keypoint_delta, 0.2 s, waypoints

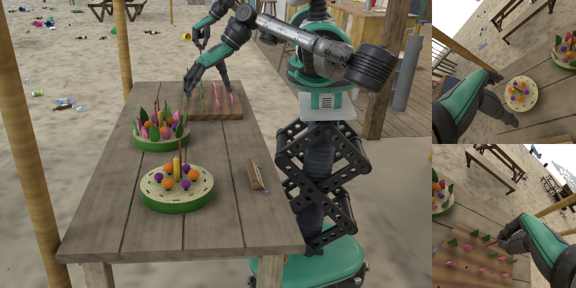R -64 347 1630, -1 100 1, -100 -1 9, 0, tips 15 40 124, 24 51 125, 6 50 125, -10 40 63, -21 40 57. L -20 331 991, 0 100 -1, 98 0 18, 96, tips 15 12 123, 21 -106 124, 4 -106 125, -13 -107 122, -28 -104 102. Base. Camera 612, 0 45 89, 100 0 0

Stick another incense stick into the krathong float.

R493470474506500501496501497t500503499i499498499m500499500r500500500l500500500 L500500500 B500500500
